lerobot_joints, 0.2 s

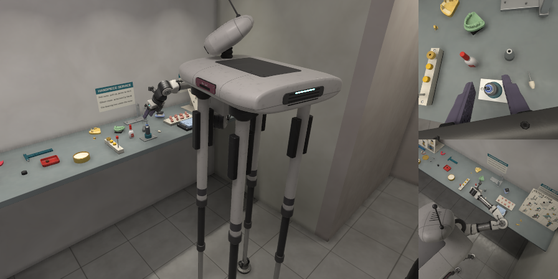R joints 45 102 -77 135 76 -72 -110, 648 212 998, 49 33 -80, 47 -88 -8, 42. Torso joints 601. Base. Camera -812 691 1595, 76 -47 -45, -52 -85 1
{"j1.pos": 44.8, "j2.pos": 101.9, "j3.pos": -77.2, "j4.pos": 134.7, "j5.pos": 75.7, "j6.pos": -71.8, "j7.pos": -110.2, "grip.pos": 38, "t1.pos": 601.5, "forward.pos": 0.0, "left.pos": 0.0, "turn_left.pos": 0.0}

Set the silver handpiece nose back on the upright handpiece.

{"j1.pos": 41.4, "j2.pos": 102.4, "j3.pos": -77.9, "j4.pos": 125.9, "j5.pos": 84.2, "j6.pos": -75.0, "j7.pos": -113.0, "grip.pos": 38, "t1.pos": 601.5, "forward.pos": 0.0, "left.pos": -0.2, "turn_left.pos": 0.0}
